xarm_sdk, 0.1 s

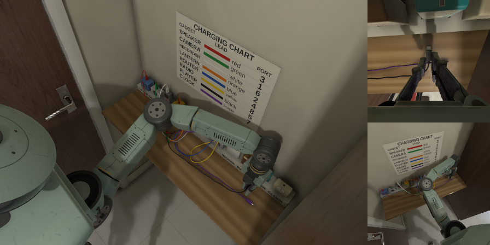R 695 -280 46, -6 0 -100, -4 -100 0, 12. Base. Camera 232 -410 960, 43 44 -79, 73 -69 1
arm.set_servo_cartesian([695.2, -279.9, 46.5, -180.0, 3.3, -2.1])
arm.set_gripper_position(87)
base.move(0.0, 0.0, 0.0)

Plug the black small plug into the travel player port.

arm.set_servo_cartesian([705.6, -281.7, 35.4, -179.8, 2.8, 1.3])
arm.set_gripper_position(70)
